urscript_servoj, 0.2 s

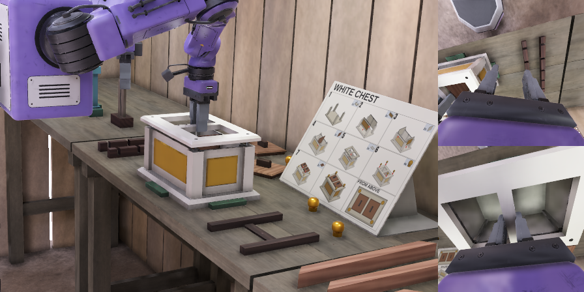R joints 112 9 59 92 -45 -76 90, 469 13 984, -1 0 -100, -3 100 0, 23. L joints 123 80 61 134 -49 -108 65, 369 281 1052, 0 0 -100, 37 93 0, 52. Torso joints 820. Base. Camera -353 -1617 1417, 46 85 -26, 88 -47 5
servoj([1.9551, 0.1567, 1.0258, 1.5992, -0.7866, -1.3178, 1.5790]) # right
rq_move(194) # right
servoj([2.1461, 1.4011, 1.0649, 2.3381, -0.8616, -1.8808, 1.1393]) # left
rq_move(113) # left
set_torso([0.820])
set_base([0.000, 0.000, 0.0000])

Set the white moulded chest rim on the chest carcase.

servoj([1.9288, 0.1550, 1.0202, 1.5974, -0.8182, -1.3007, 1.5827]) # right
rq_move(216) # right
servoj([2.1466, 1.4008, 1.0651, 2.3386, -0.8610, -1.8812, 1.1402]) # left
